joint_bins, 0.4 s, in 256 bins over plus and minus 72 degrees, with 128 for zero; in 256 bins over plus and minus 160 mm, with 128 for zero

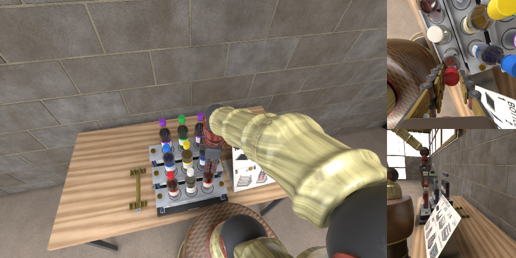R joints 16 -31 32 128 0 52 -69, 300 -76 1073, 0 0 -100, 80 -60 0, 27. Torso joints 229. Base. Camera 39 153 1716, 55 -32 -77, -50 -87 0

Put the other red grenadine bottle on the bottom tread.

128 128 129 129 128 126 128 31 128 128 128 128
